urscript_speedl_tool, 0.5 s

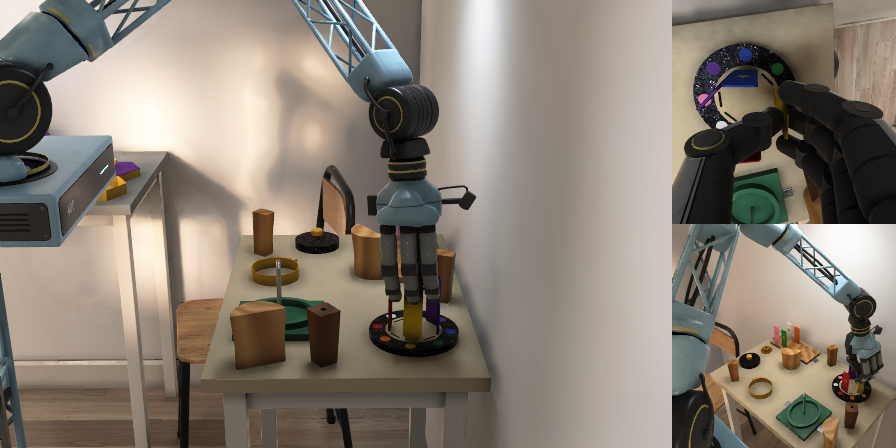R 120 559 1244, 7 98 -17, -20 -15 -97, 0, tips 0 -11 175, 30 3 176, 0 10 179, -30 3 176. Camera 1462, 0 34 94, 100 1 0

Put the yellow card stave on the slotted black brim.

speedl(in_tool([-0.003, -0.002, 0.012, 0.00, 0.00, 0.00]), a=5)
rq_move(255)
set_thumb([0.000, 0.000, 0.000])
set_index([0.000, 0.000, 0.000])
set_middle([0.000, 0.000, 0.000])
set_ring([0.000, 0.000, 0.000])
